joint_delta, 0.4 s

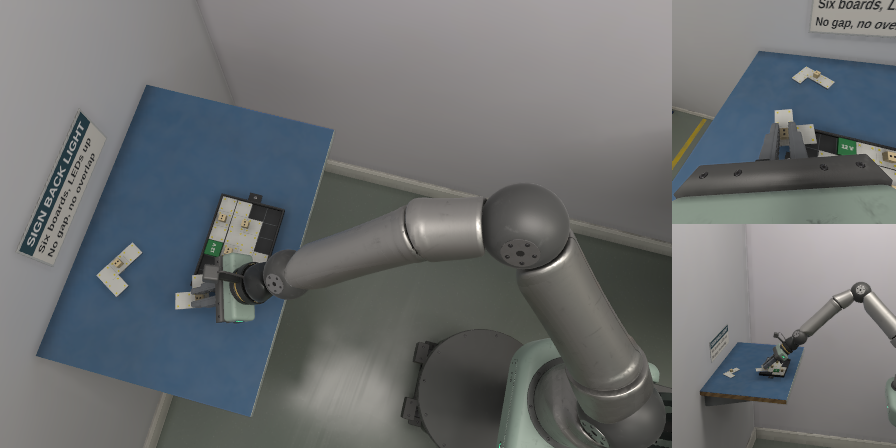R joints 37 46 41 100 24 -3 119, 731 -8 1023, 72 26 -64, 33 -94 0, 12. Torso joints 587. Base. Camera 457 66 1983, 7 -27 -96, -97 -26 0

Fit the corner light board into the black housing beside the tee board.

R354441352521649398576488 B500500500
